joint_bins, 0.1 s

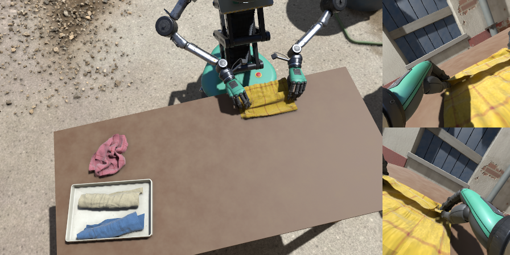R joints 45 52 -67 105 -31 -32 103, 594 -126 828, 59 30 -75, 76 10 64, 0, tips 17 40 125, 25 52 126, 9 50 127, -13 47 122, -27 49 109. L joints 40 43 -62 106 -29 -42 94, 590 89 826, 61 -24 -76, -78 2 -63, 0, tips 16 -46 125, 23 -54 127, 4 -49 126, -13 -47 122, -28 -48 110. Torso joints 228. Base. Camera 1280 -412 2154, -42 0 -91, 16 98 -7

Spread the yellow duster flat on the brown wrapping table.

128 128 128 128 128 128 128 0 127 120 132 129 134 130 128 132 129 128 132 128 128 132 128 128 128 128 128 128 128 128 0 128 128 128 128 128 128 128 128 128 128 128 128 128 128 128 128 128 128 128
